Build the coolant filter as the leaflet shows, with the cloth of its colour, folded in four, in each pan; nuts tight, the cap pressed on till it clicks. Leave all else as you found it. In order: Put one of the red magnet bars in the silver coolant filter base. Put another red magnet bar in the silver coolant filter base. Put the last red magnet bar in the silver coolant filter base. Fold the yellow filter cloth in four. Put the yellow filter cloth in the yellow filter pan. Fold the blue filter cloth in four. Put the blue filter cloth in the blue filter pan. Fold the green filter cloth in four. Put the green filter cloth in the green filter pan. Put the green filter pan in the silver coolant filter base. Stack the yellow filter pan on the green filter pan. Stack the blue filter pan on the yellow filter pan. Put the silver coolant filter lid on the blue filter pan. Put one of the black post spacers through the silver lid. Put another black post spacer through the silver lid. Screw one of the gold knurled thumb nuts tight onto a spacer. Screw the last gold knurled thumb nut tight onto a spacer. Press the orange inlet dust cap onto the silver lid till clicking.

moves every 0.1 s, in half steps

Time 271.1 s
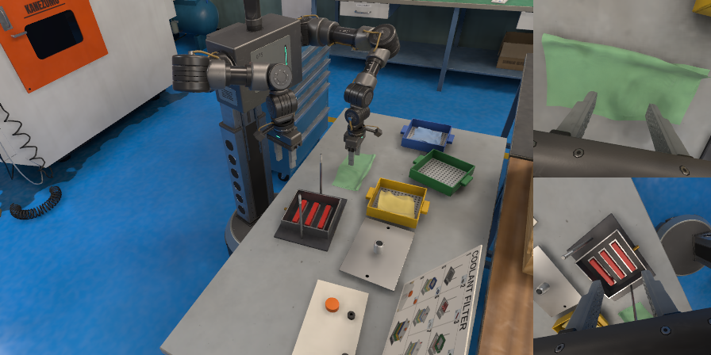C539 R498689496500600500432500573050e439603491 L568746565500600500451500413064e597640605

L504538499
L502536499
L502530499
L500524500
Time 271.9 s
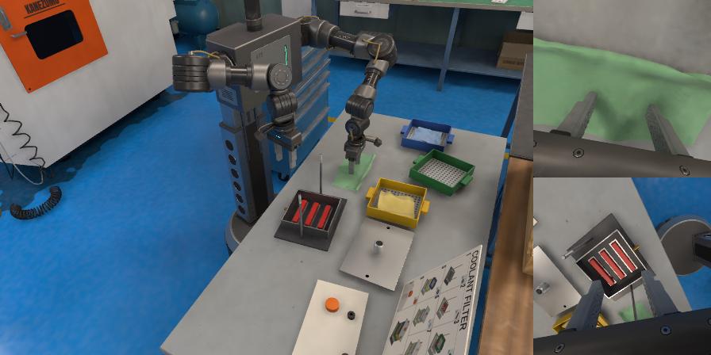C539 R498689496500600500432500573050e439603491 L569757565500600500451500413064e596649604

L500510500e501516502
L500510500e504522507
hold
hold
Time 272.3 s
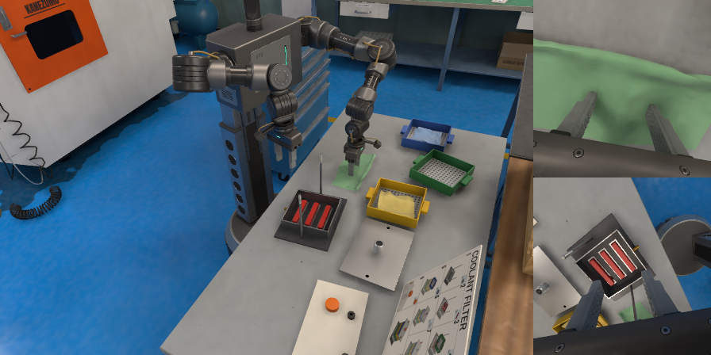C539 R498690496500600500432499573050e439604491 L569759565500600500451500413064e596652605

R500498500 L500500500500500500503
hold
L500500500
L500500500500500500497
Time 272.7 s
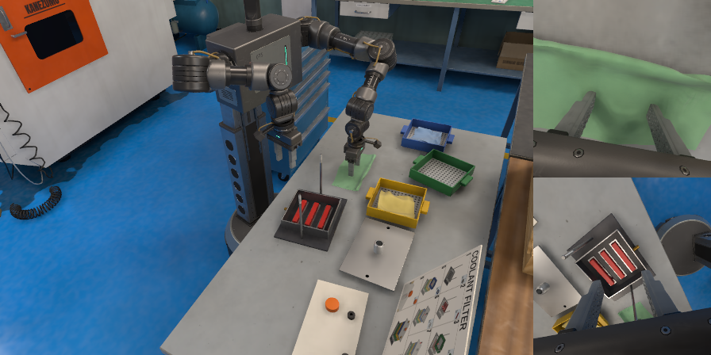C539 R498689496500600500432500573050e439604491 L569759565500600500451500413067e596652605

hold
L500500500500500500490
hold
L500500500500500500510
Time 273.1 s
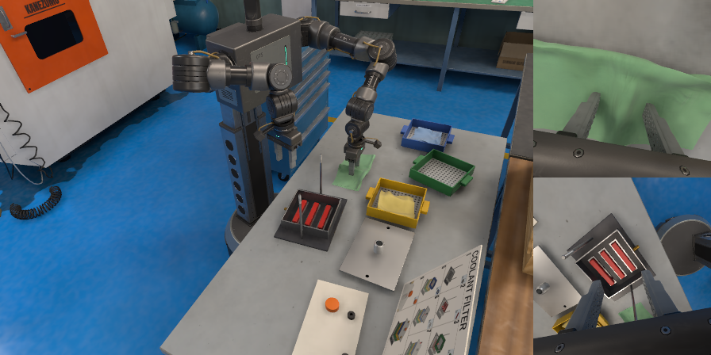C539 R498689496500600500432500573050e439604491 L569759565500600500451500413056e596652605

hold
hold
hold
L502500499500500500490
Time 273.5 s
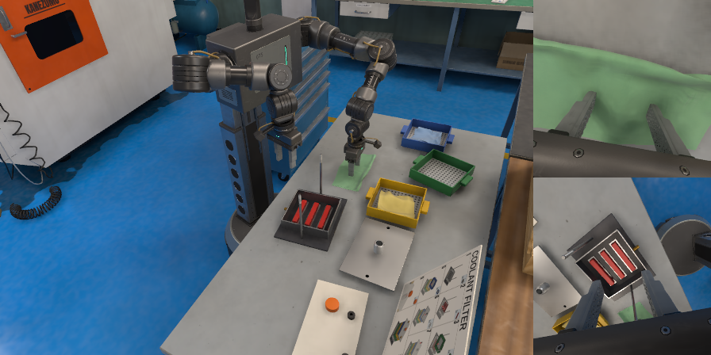C539 R498689496500600500432500573050e439604491 L569759565500600500451500413066e596652605

L502500499500500500490
L504500499500500500490
hold
L502500499500500500490
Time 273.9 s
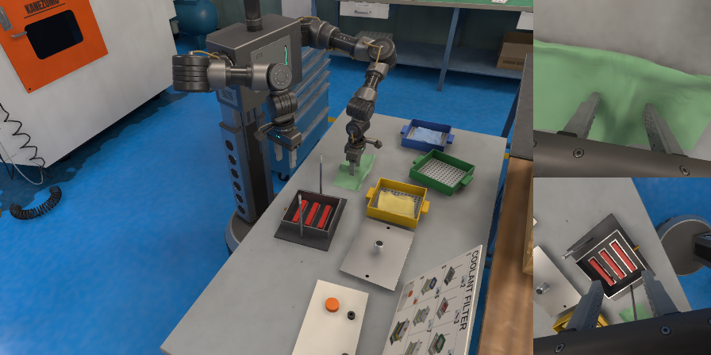C539 R498689496500600500432500573050e439604491 L569759565500600500451500413056e596652605

L502500499500500500490
L502500499500500500490
L502500499500500500490
L502500499500500500490
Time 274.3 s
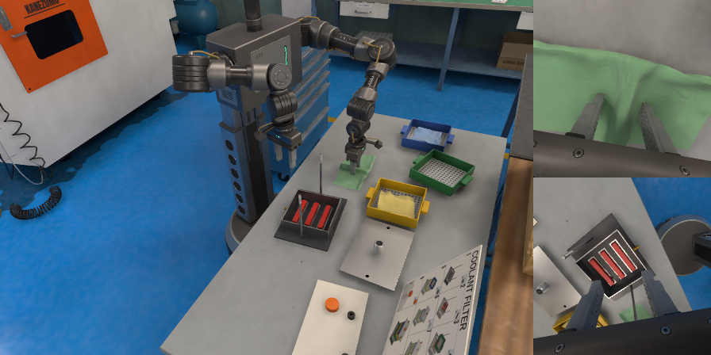C539 R498689496500600500432500573050e439604491 L570759564500600500451500413046e597652605

L504500499500500500490
L504500499500500500490
L502500499500500500490
L502500499500500500490
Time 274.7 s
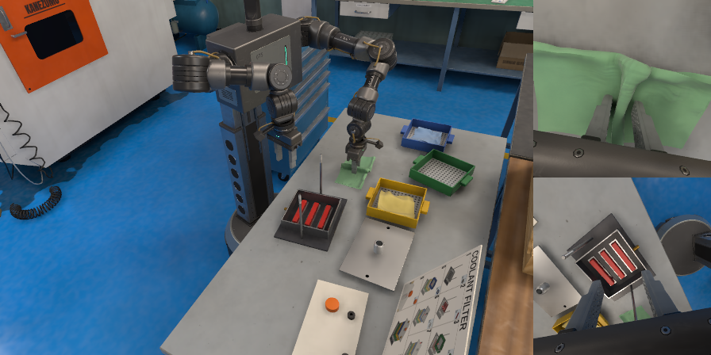C539 R498689496500600500432500573050e439604491 L570759564500600500451500413026e597652605

L502500499500500500490
L502500499500500500490
L502500499500500500492
L502500499500500500492
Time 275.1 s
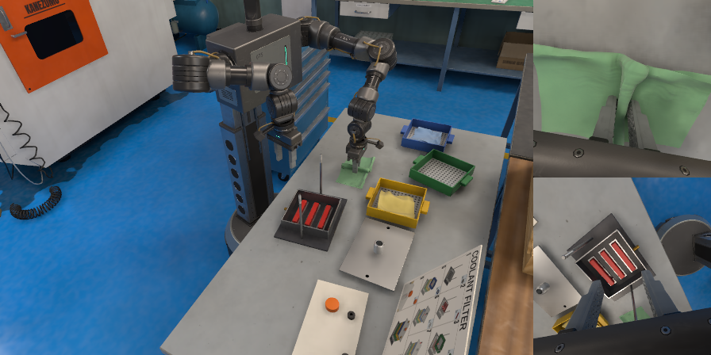C539 R498689496500600500432500573050e439604491 L571759564500600500451500413016e597652605

L500500500500500500492
hold
hold
hold
hold
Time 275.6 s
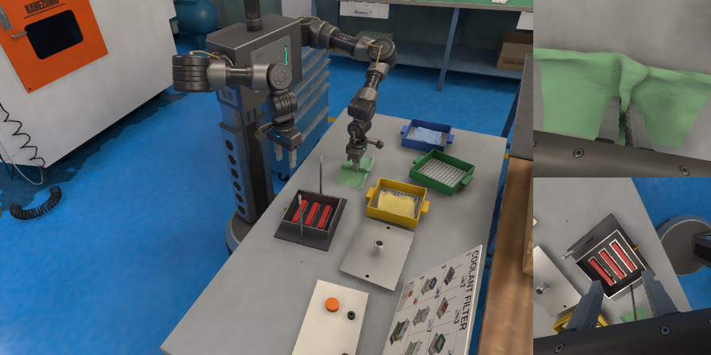C539 R498689496500600500432500573050e439604491 L571759564500600500451500413009e597652605

hold
L500500500496500501500
L500500500493500504500
L500500500489500506500
L500498500487500506500
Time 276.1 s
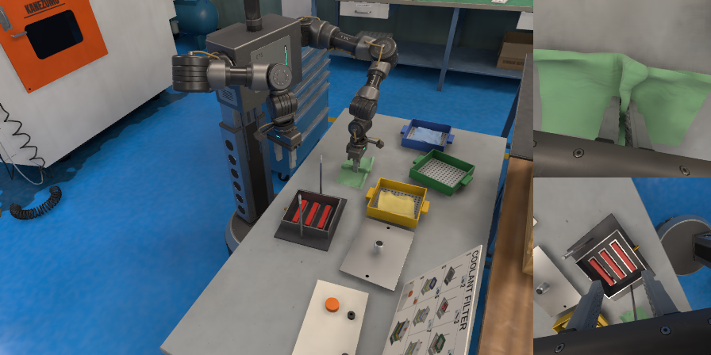C539 R498689496500600500432500573050e439604491 L571759564498600497451496413009e599652608

L501498502486500509500
L501498502484500509500
L500496500482500510500
L500494500480500511500
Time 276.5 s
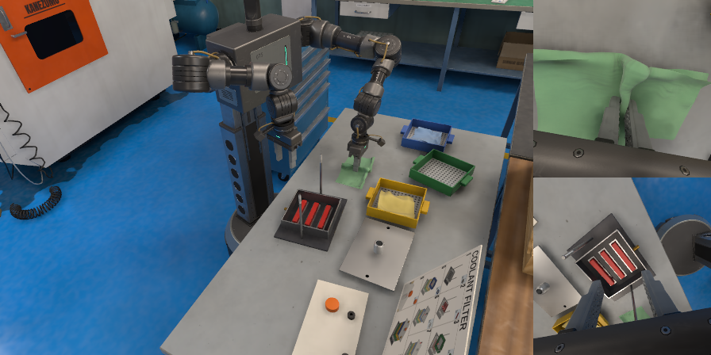C539 R498689496500600500432500573050e439604491 L571758564493599486452485414009e605653616

L500492500479500513500
L500492500479500513500
L500492500478500511500
L500492500478500511500
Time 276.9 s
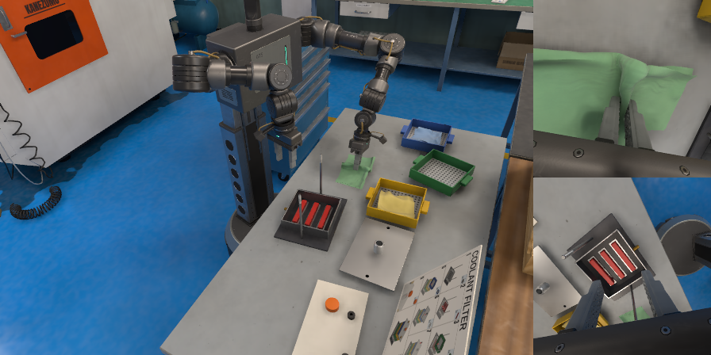C539 R498689496500600500432500573050e439604491 L571756564484594470454466418009e611656628

L500492500480500511500
L500492500482500510500
L498492501484500509500
L500492500486500509500
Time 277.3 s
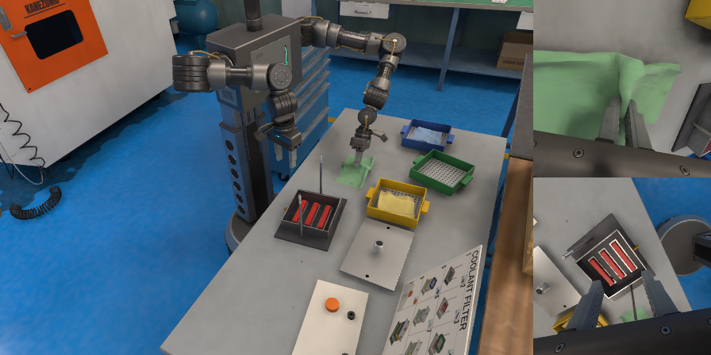C539 R498689496500600500432500573050e439604491 L571755564477588458457452423009e614660638

L500492500488500508500
L501494502489500506500
L500494500491500505500
L500496500493500504500
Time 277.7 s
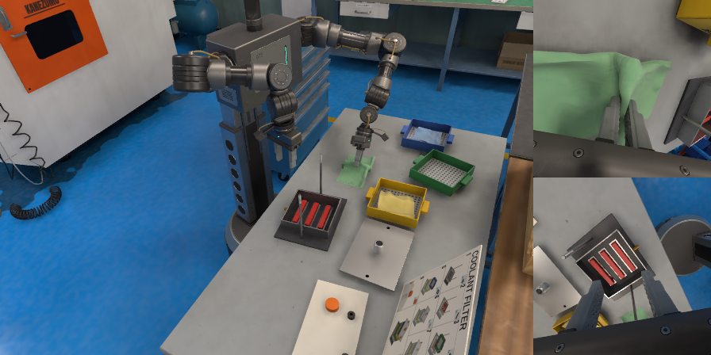C539 R498689496500600500432500573050e439604491 L571754564474584452459445427009e616662644

L500498500
L498498501498500501500
hold
L500500500
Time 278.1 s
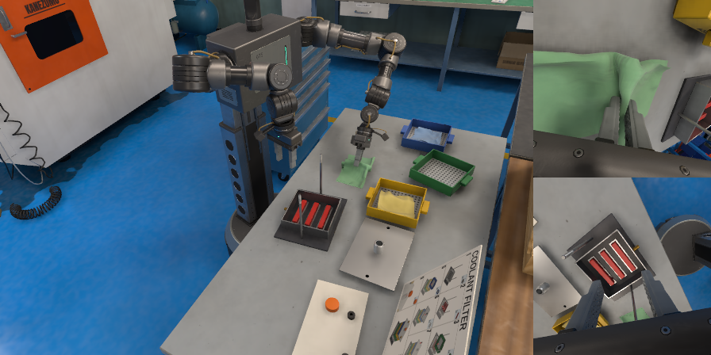C539 R498689496500600500432500573050e439604491 L571753564472582450460443428009e616663645

Le499496496
L500494500
L500486500
L500484500
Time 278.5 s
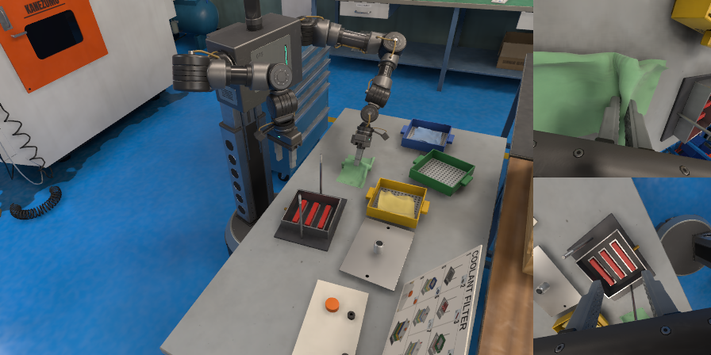C539 R498689496500600500432500573050e440603491 L571752564472582450460443428009e616661645

L500482500
L500482500
L500482500
L501484502
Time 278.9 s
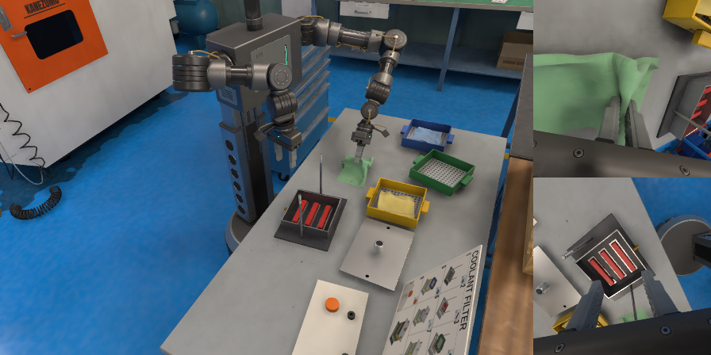C539 R498689496500600500432500573050e439603491 L571749564473582450460443428009e617659645

L499486503
L498490501
hold
hold
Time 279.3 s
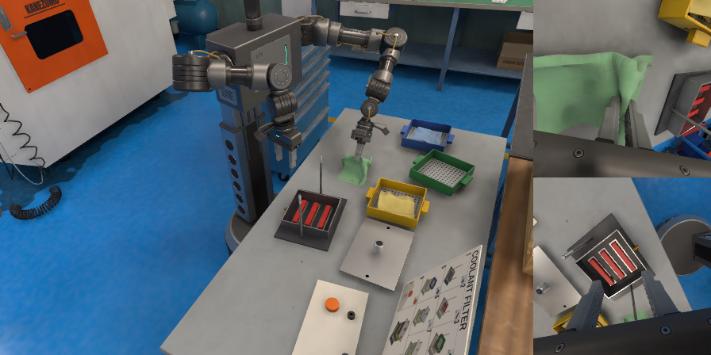C539 R498689496500600500432500573050e439603491 L571746564472582450460443428009e617658646

hold
L500486500
L500472500
L500462500
L500462500e504466501
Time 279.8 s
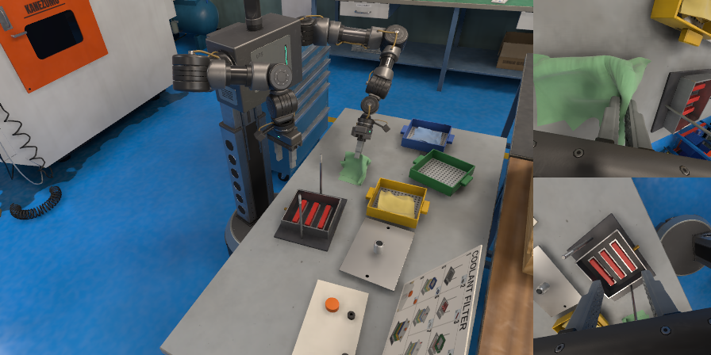C539 R498689496500600500432500573050e439603491 L571742564473582450460443428009e618654646

L500462500
L500462500
L500462500
L500462500
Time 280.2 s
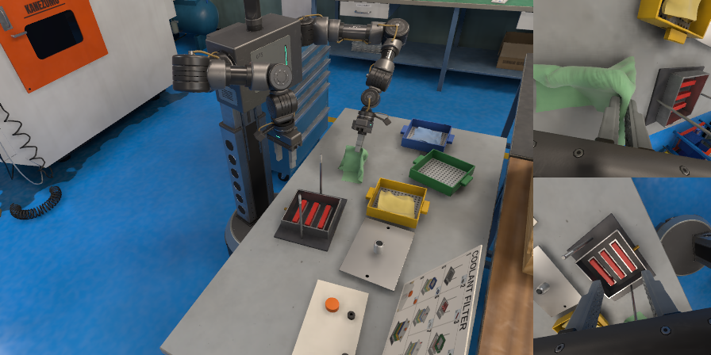C539 R498689496500600500432500573050e439603491 L571735564473582450460443428009e618648647

L500462500
L500462500
L500462500
L500464500
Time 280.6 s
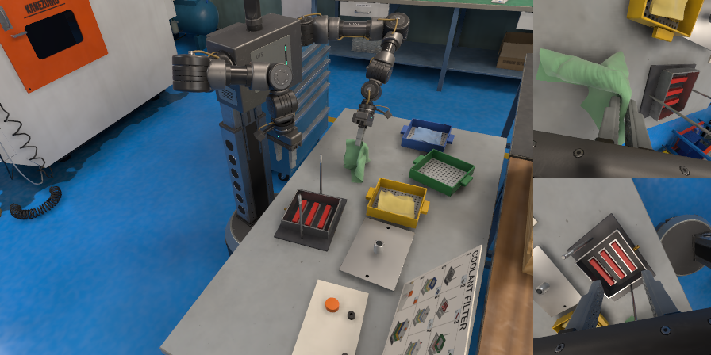C539 R498689496500600500432500573050e439603491 L571726564472582450460443428009e619643648

L500466500
L498472501
L498484501
L500494500
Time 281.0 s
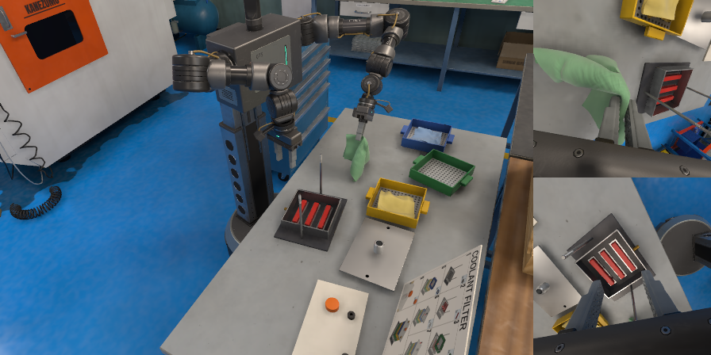C539 R498689496500600500432500573050e439603491 L571720564473582450460443428009e619639649

hold
hold
hold
hold
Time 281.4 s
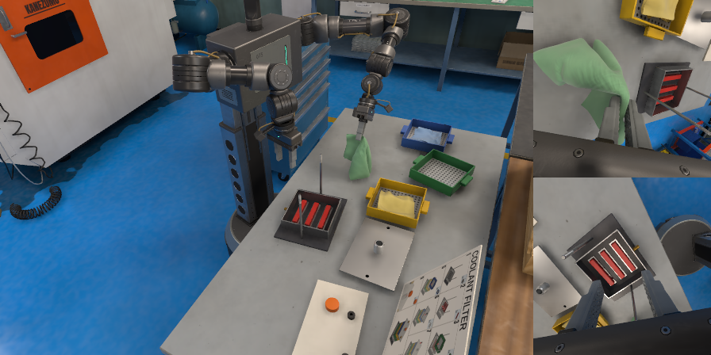C539 R498689496500600500432500573050e439603491 L571720564472582450460443428009e619639649

hold
hold
hold
hold
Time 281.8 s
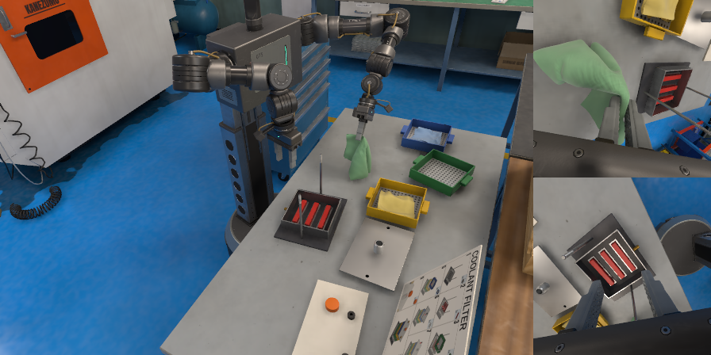C539 R498689496500600500432500573050e439603491 L571720564472582450460443428009e619639649

hold
hold
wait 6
L506506498506500498500
L511514494511500494500
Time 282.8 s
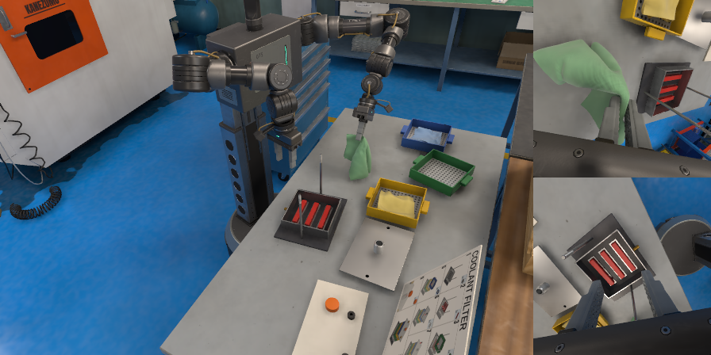C539 R498689496500600500432500573050e439603491 L571720564473583451460444428009e618639648

L516520491516500491500e488478456
L518524492519500488500
L518526492521500487500
L518528492522500489500
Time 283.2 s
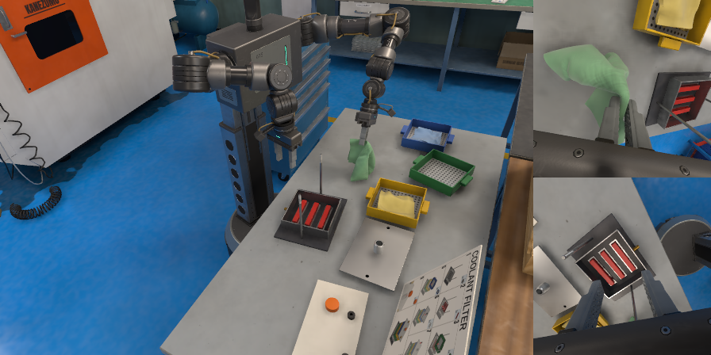C539 R498689496500600500432500573050e439603491 L574725562478589460456455422009e615635638

L520528491520500489500
L520526491520500489500
L518526492518500490500
L518526492517500488500
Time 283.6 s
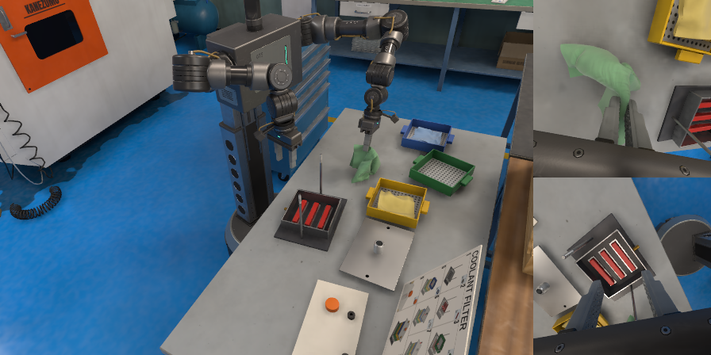C539 R498689496500600500432500573050e439603491 L579731560486596475453471416009e611634627

L517530494517500488500
L515530495518500490500
L511530496516500491500
L510530497516500491500
